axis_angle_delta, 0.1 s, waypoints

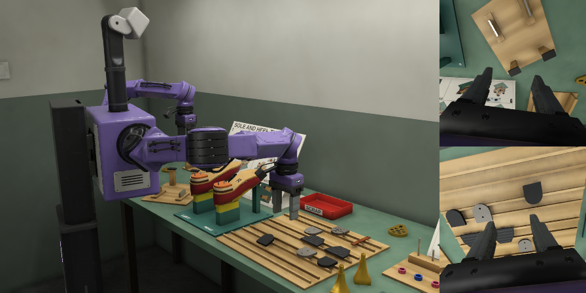R 450 -370 120, -1 1 -100, -24 97 1, 58. L 360 260 211, 0 0 -100, -14 99 0, 68. Base. Camera -201 -1442 621, 37 90 -23, 92 -39 -3

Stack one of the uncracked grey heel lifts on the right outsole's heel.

right position: 2.5 -7.6 -5.4; rotation: -0.74 -0.34 -0.58 0.9
left position: 0.0 0.0 0.0; rotation: -0.51 0.85 -0.11 0.2
base: 0.0 0.0 -0.1
